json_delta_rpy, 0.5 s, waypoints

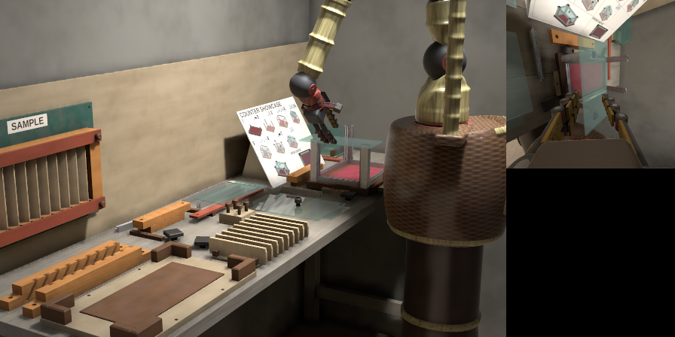R 393 -12 1079, -8 -76 -65, -7 -64 76, 49. Base. Camera -363 2242 1556, 41 -88 -25, -91 -42 -1

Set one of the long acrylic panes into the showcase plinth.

{"arm": {"position": {"x": -23.5, "y": 21.9, "z": -20.4}, "rotation": {"roll": -21.8, "pitch": 2.4, "yaw": -0.4}, "grip": 0.16}}
